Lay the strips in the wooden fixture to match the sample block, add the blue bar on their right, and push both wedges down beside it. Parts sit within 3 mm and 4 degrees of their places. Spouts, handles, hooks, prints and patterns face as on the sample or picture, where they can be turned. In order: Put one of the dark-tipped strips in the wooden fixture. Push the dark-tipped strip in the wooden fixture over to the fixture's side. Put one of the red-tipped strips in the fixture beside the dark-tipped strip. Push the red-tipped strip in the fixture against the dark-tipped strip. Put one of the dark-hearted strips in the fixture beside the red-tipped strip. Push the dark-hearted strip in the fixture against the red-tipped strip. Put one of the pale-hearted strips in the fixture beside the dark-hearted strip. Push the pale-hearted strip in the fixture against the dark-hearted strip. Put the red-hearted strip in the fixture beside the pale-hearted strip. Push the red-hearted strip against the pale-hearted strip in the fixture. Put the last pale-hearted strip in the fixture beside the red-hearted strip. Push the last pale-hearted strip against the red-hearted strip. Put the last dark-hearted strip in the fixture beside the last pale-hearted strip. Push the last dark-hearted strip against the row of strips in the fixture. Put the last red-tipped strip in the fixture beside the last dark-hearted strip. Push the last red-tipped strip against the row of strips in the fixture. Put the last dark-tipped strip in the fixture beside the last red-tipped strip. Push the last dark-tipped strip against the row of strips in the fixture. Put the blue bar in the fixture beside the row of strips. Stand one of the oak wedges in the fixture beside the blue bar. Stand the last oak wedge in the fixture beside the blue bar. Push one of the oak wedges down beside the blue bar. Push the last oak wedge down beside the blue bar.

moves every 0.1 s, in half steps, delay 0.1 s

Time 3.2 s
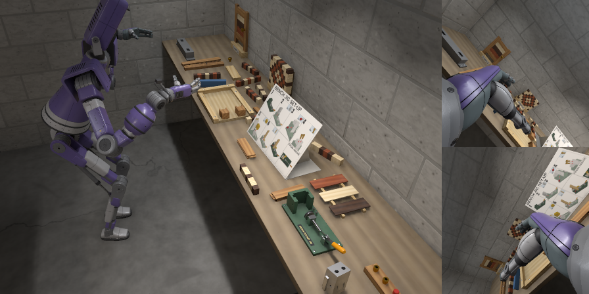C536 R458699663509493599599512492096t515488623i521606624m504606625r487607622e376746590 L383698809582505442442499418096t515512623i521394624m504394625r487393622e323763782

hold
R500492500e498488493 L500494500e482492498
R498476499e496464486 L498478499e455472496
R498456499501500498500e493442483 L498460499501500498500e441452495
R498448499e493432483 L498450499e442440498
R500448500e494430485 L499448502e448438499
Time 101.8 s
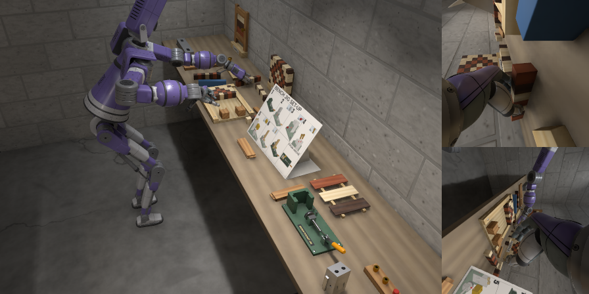C536 R492731665574562527466500594044t515517625i524576625m506576625r490540566e400686603 L544776817571560538452501588025t515474625i524433625m507435626r490460566e430733807

Li500504500
Lt501495499i500501500m499503500
Lt501488497i499502499m499505499r500500498
L500498500t501483496i499504499m499507498r500500497
L500482500t501486496i499505498
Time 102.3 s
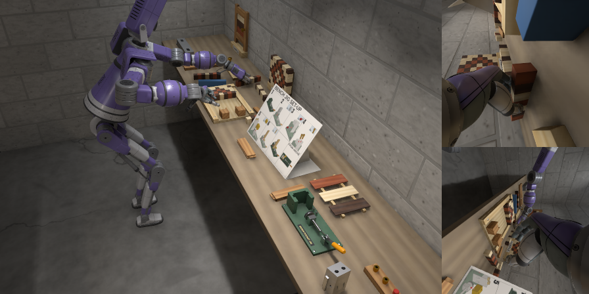C536 R492731665574562527466500594044t515517625i524576625m506576625r490540566e400686603 L544776817571560538452500588022t515472624i524435625m506435625r490460565e430733807

L501458498i499506498m500507497r500500497
L494434492t500488497r500500497
L488422479500502500500
L472434451499504502500m500507498r500500497
L459458425499506502500
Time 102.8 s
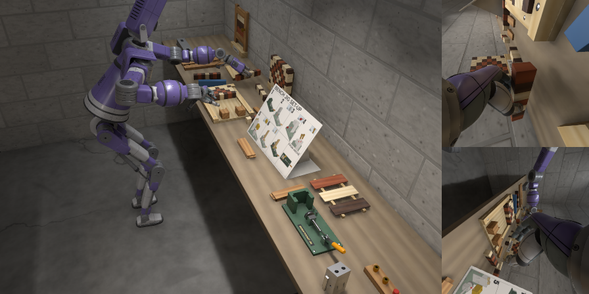C536 R492731665574562527466500594044t515517625i524576625m506576625r490540566e400686603 L543762813571560538453500588022t515471624i523435625m506435625r490460561e427732812

L451484408499506502500r500499497
L447492400497506501500
L447498400497508503500
L447498400499508502500t499487497r500499498
L446498398499508502500
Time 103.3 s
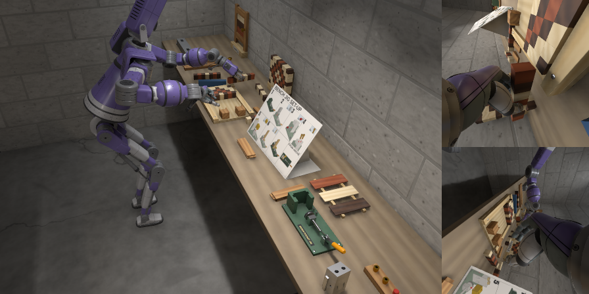C536 R492731665574562527466500594044t515517625i524576625m506576625r490540566e400686603 L530758789571562533458500591022t515471624i523435625m506435625r490459557e418740815

L446500398499506502500
L447498400499506504500
L447500400497508503500
L447498400497508501500
L448500403499506502500
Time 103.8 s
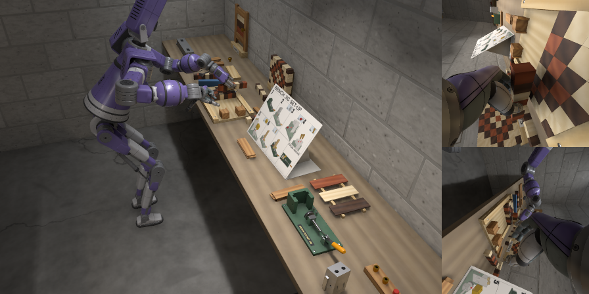C536 R492731665574562527466500594044t515517625i524576625m506576625r490540566e400686603 L515758762572563528464500593022t515471625i523435625m506435625r490458556e415748809

L451504406499506502500
L456514418499506502500
L468524443499504502500
L483530469
L496520488500502500500
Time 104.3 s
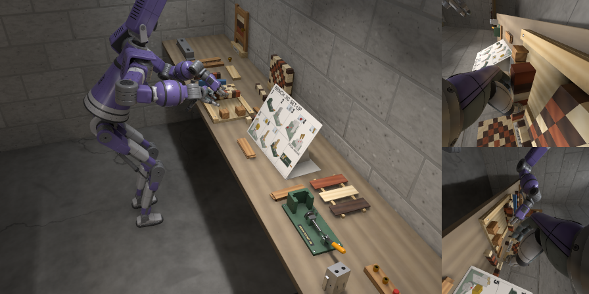C536 R492731665574562527466500594044t515517625i524576625m506576625r490540566e400686603 L505762742572564525468500595022t515471625i523435625m506435625r490458556e414755800

L499508497
hold
hold
L500510500
L500520500501502498500
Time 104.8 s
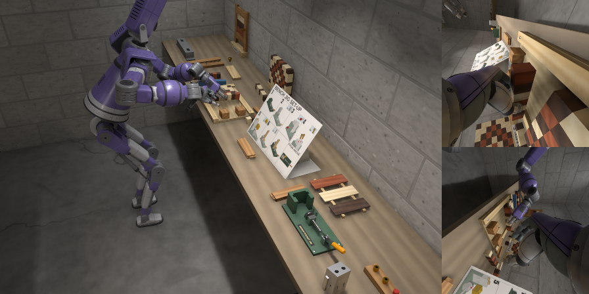C536 R492731665574562527466500594044t515517625i524576625m506576625r490540566e400686603 L505764741573564524468500595022t515471625i523435625m506435625r490458556e413756799

L500522500
L502520501501502498500
L502516501501500496500
L502516501501500496500
L498512499501500496500
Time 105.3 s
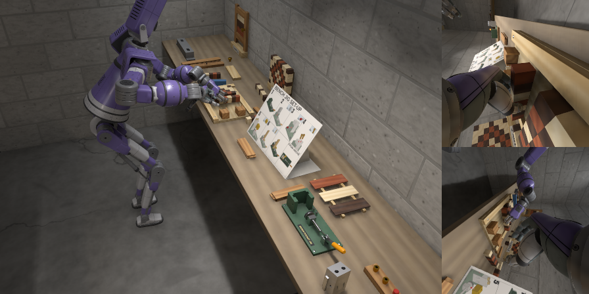C536 R492731665574562527466500594044t515517625i524576625m506576625r490540566e400686603 L505769741574562524469500595022t515471625i523435625m506435625r490458556e410757799

L497510501502500494500
L496508499502500494500
L498510499502500494500
L498504499501500496500
hold
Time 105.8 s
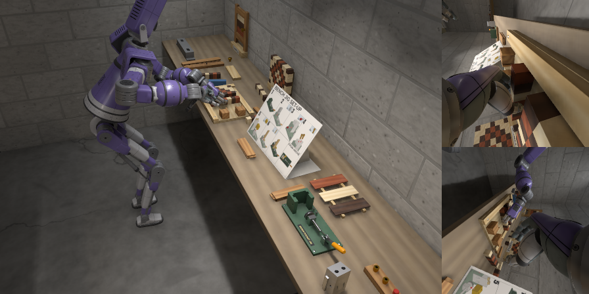C536 R492731665574562527466500594044t515517625i524576625m506576625r490540566e400686603 L505771741577559525469500595022t515471625i523435625m506435625r490458556e408759799

hold
Li500505499m500508496r500499500
Lt500491497i500504499m500506497
L500502500t500497499i500501500m500502499
Lt500501500i500499500m500499501r500501500
L499504502t500501500i500498500m500498501
L499504502502500501500t500501500i500497500m500498500
L502498501508500503500t500502500i500497500m500497500
L502490501515500505500t500506500i500494500m500495500r500500502
